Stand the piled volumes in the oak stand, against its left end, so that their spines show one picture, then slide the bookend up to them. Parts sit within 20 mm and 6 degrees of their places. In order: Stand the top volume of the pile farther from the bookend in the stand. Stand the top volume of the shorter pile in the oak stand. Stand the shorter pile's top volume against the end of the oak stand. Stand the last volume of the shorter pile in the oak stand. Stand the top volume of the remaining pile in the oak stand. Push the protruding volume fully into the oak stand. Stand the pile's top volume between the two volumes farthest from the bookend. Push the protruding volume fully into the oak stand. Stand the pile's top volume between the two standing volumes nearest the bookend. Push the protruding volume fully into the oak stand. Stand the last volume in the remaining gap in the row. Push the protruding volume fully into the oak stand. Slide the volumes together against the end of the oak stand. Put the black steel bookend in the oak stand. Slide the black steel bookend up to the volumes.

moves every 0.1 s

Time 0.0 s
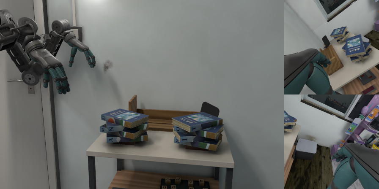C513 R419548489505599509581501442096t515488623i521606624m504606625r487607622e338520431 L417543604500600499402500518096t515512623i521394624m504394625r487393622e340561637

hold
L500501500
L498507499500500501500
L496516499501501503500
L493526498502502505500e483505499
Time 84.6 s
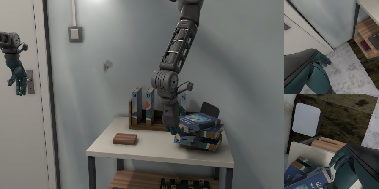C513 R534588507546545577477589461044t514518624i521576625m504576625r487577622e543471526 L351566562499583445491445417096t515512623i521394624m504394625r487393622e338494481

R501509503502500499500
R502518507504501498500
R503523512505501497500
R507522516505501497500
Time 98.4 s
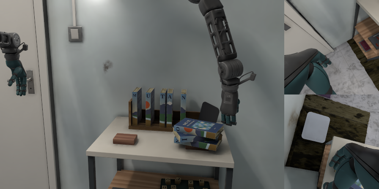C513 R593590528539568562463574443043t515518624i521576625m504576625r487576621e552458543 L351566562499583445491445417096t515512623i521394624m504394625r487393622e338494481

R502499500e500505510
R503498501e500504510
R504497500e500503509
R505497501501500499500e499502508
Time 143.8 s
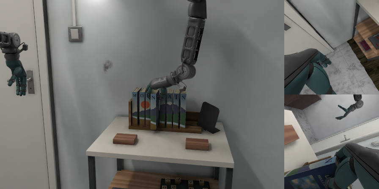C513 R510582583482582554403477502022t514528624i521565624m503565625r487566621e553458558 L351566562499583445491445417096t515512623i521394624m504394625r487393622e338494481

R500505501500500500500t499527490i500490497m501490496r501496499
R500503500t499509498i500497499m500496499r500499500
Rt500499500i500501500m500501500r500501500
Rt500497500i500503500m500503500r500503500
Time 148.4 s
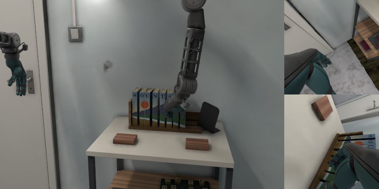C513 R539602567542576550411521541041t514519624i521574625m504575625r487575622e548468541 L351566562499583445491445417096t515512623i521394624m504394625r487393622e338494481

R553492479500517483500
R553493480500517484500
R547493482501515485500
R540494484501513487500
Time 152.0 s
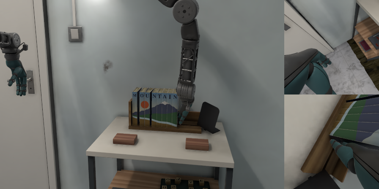C513 R562610587573560532437542565029t556604575i527643597m504652604r482645598e541480542 L351566562499583445491445417096t515512623i521394624m504394625r487393622e338494481

R480501504500499502500m501502498
R484501503
R490500501m501503497
R497499498m501503496
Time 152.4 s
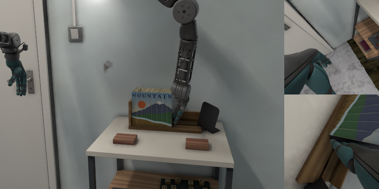C513 R557610588572561532436541565029t556604575i527643597m504652604r482645598e540480541 L351566562499583445491445417096t515512623i521394624m504394625r487393622e338494481

R506495491500500499500m501503496
R511490483500501498500m500503496
R510484469500501497500m500501499
R504480458500501497500m499499502
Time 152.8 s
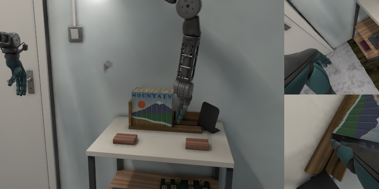C513 R560605578574559531438543566031t556604575i527644597m505655600r482645598e543475539 L351566562499583445491445417096t515512623i521394624m504394625r487393622e338494481

R500476450499501496500
R500473449499501495500
R503470452500502494500
R507469458500502493500
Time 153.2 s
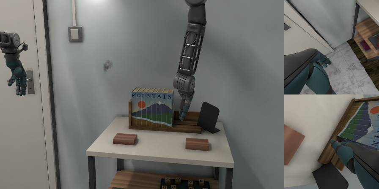C513 R561593557579554529443548567030t556604575i527644596m504654602r482645598e548465534 L351566562499583445491445417096t515512623i521394624m504394625r487393622e338494481

R508475470499501493500e508483502
R507483481499500494500e506491508
R503491492e503497506
Re501499502
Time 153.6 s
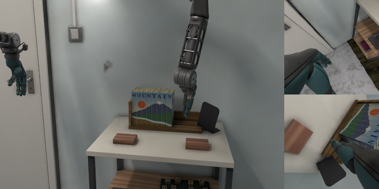C513 R564586549583549528447552567030t556604575i527644596m504654602r482645598e551459535 L351566562499583445491445417096t515512623i521394624m504394625r487393622e338494481

hold
hold
R500501500
R499501500
R496502500500501501500e500503506
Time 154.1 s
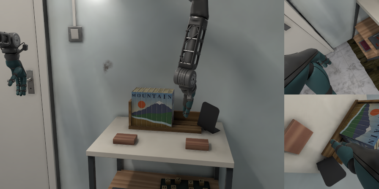C513 R564586549583549528447552567030t556604575i527644596m504654602r482645598e551460535 L351566562499583445491445417096t515512623i521394624m504394625r487393622e338494481

R494503500e500505512
R495503500500500501500e500506515
R497502499e500506515
Re501503516
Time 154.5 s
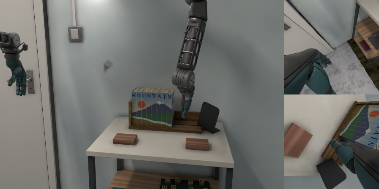C513 R561587549582550528446551567030t556604575i527644596m504654602r482645598e551462541 L351566562499583445491445417096t515512623i521394624m504394625r487393622e338494481

R503499500e501503516
R505497500500500499500e501501515
R506496500e500502512
R505497500500500499500e500501509
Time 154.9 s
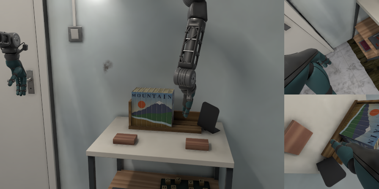C513 R563586549582549528447552567030t556604575i527644596m504654602r482645598e551463547 L351566562499583445491445417096t515512623i521394624m504394625r487393622e338494481

hold
hold
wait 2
R499500500
R498501499500501500500e499503504
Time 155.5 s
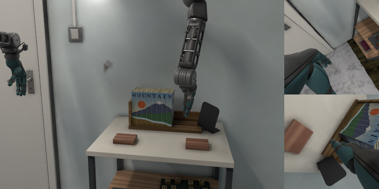C513 R564586549583549528447552567030t556604575i527644596m504654602r482645598e551463548 L351566562499583445491445417096t515512623i521394624m504394625r487393622e338494481

R497502498e498505507
R496502499e498505510
R497502498500500501500e498505511
Re497505513
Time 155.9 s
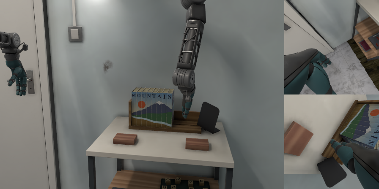C513 R562587549583549527447551567030t556604575i527644596m504654602r482645598e550465552 L351566562499583445491445417096t515512623i521394624m504394625r487393622e338494481

R501500500e497504514
R503498501500500499500e498503513
R503498501e498502511
R503498501500500499500e499500508
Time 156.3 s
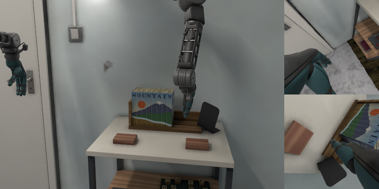C513 R563586549583549528447552567030t556604575i527644596m504654602r482645598e549466557 L351566562499583445491445417096t515512623i521394624m504394625r487393622e338494481

R502499501e499501505
hold
hold
R500500500
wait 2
Rt508494503i499496505m500498502r500499501
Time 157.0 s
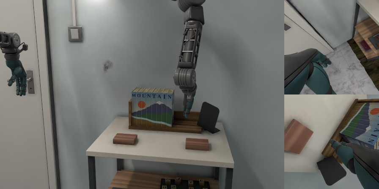C513 R564586549583549528447552567030t556604575i527644596m504654602r482645598e549467558 L351566562499583445491445417096t515512623i521394624m504394625r487393622e338494481

Rt522470519i499489512m501489510r501479516
Rt516441537i498474522m502474518r503433520
Rt484416545i498472520m502461519r506403488
Rt446413532i498474515m501468513r507421454
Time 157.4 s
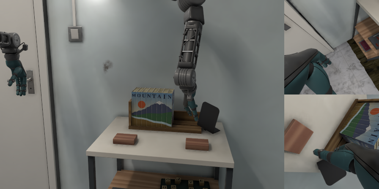C513 R564586549583549528447552567060t573549610i525621617m506628620r487577617e549467558 L351566562499583445491445417096t515512623i521394624m504394625r487393622e338494481

Rt445440513m501479505
Rt467469500m500491501
Rt488488497r500499493
Rt494495499m500499500r500501495
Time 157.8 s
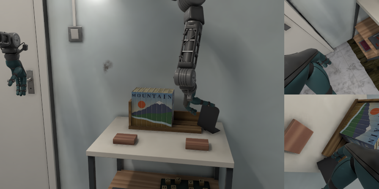C513 R564586549583549528447552567096t520490624i524607624m506607625r490539570e549467558 L351566562499583445491445417096t515512623i521394624m504394625r487393622e338494481

Rt495498499
hold
R500500501t499510501i500491501m500493500
R499500502500498501500t499517501i500483501m500488500
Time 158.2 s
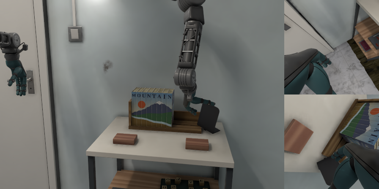C513 R564586549583549528447552567096t515490623i524604624m506605625r490540566e549467559 L351566562499583445491445417096t515512623i521394624m504394625r487393622e338494481

R497499503499494502500t500516501i500485501m500488500
R495498506499490504500t500514500i500487500m500488500
R493498509498486505500t500514500i500487500m500488500
R492497511498482507500t500514500i500487500m500488500
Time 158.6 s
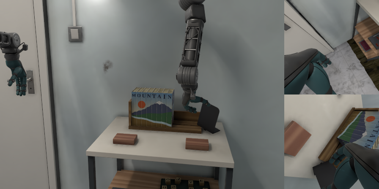C513 R561586552576553538436550558061t515510624i524584625m506589625r490540566e550464559 L351566562499583445491445417096t515512623i521394624m504394625r487393622e338494481

R490497512498479508500t500513500i500488500m500488500
R490497514498479509500t500510500i500488500m500488500
R489497514497479509500t500508500i500489500m500488500
R490497515498478509500t500506500i500495500m500488500
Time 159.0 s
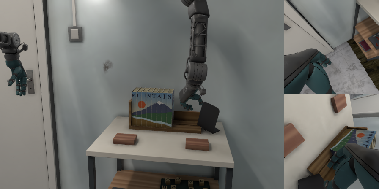C513 R556585559554563556416542533032t515524624i524569625m506573625r490540566e552459561 L351566562499583445491445417096t515512623i521394624m504394625r487393622e338494481

R490497514498478509500t500502500i500497500m500495500
R490497514498478508500t500502500m500496500
R490497515497478508500t500505499i499496499m500498499r500500499
R490497516497478509500t500502500i500499500m500498500r499500500
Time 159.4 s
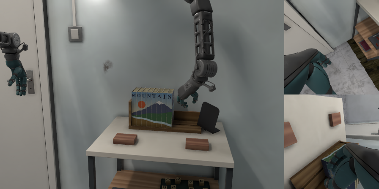C513 R550584565525570567405532502023t515528624i524565625m506566625r490540566e553456564 L351566562499583445491445417096t515512623i521394624m504394625r487393622e338494481

R491497516498479509500t500506499i500497500m500497499r500500499
R490498515498479509500t500498500i500502500m500501500r500500501
R489498516498478509500i500501500m500500501
R489498517498478509500t500497501m500501501
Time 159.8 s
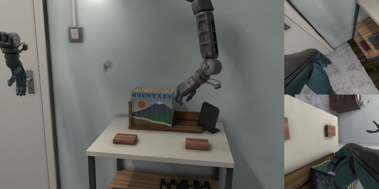C513 R546583571498573568405520475019t515530624i523564625m506565625r490540566e553455566 L351566562499583445491445417096t515512623i521394624m504394625r487393622e338494481

R490498516497479508500
R491499514497481507500
R492499512498484506500
R494499509499488505500e495506511
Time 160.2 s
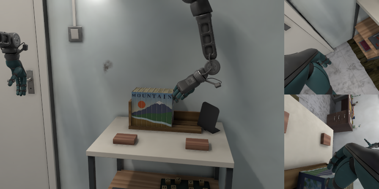C513 R540582578468573560417508445022t515528625i524565625m506565626r490540566e551457570 L351566562499583445491445417096t515512623i521394624m504394625r487393622e338494481

R496499506499492503500
hold
R500500500500499501500
hold
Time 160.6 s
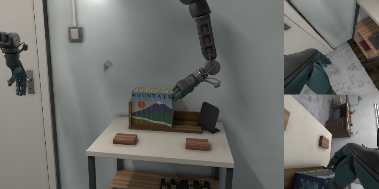C513 R539581579461573557421505439022t515528625i524565625m506565626r490540566e550458572 L351566562499583445491445417096t515512623i521394624m504394625r487393622e338494481

R500500500500500500500
hold
hold
B500499500
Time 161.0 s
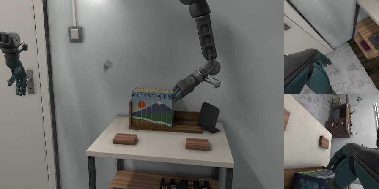C513 R539581579461573557421505439022t515528625i524565625m506565626r490540566e550458572 L351566562499583445491445417096t515512623i521394624m504394625r487393622e338494481

B497493500
R500500501 B493481500
B488467500
B483455499
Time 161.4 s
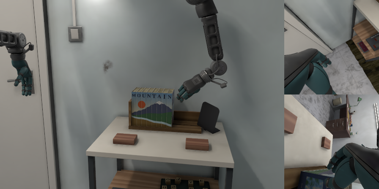C513 R546582578461573557421505439022t515528625i524565625m506565626r490540566e558458571 L358566561499583445491445417096t515512623i521394624m504394625r487393622e346494480

B480448499
B479444500
B479444500
B480447500
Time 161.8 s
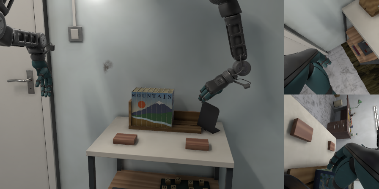C513 R574581573461573557421505439022t515528625i524565625m506565626r490540566e582458566 L386566556499583445491445417096t515512623i521394624m504394625r487393622e370494476

B483455500
B487466500
B492479499
hold
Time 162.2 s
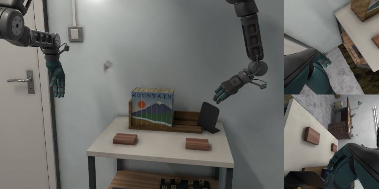C513 R589581570461573557421505439022t515528625i524565625m506565626r490540566e599458563 L401566553499583445491445417096t515512623i521394624m504394625r488393622e387494473

hold
hold
hold
hold
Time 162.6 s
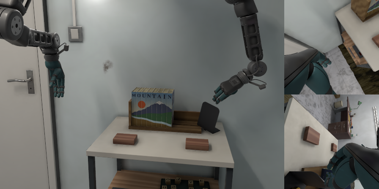C513 R587581570461573557421505439022t515528625i524565625m506565626r490540566e599458563 L399566553499583445491445417096t515512623i521394624m504394625r487393622e386494473

hold
R499501500
R497506503502499501500
R494512507503499502500
R490518511503499502500
